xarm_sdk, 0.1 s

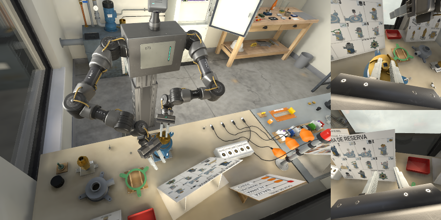R 687 -170 258, 73 31 -62, 39 -92 0, 44. L 513 -75 212, 75 -35 -56, -42 -91 1, 22. Base. Camera 985 -350 1082, -57 31 -76, 36 93 11
right.set_servo_cartesian([686.8, -169.9, 258.3, 179.8, -52.0, 23.2])
right.set_gripper_position(337)
left.set_servo_cartesian([512.7, -75.2, 212.1, 179.2, -55.6, -24.5])
left.set_gripper_position(168)
base.move(0.0, 0.0, 0.0)

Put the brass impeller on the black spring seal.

right.set_servo_cartesian([686.6, -170.1, 258.4, 179.9, -52.0, 23.2])
left.set_servo_cartesian([512.0, -75.7, 198.2, 179.2, -55.6, -24.6])
left.set_gripper_position(0)
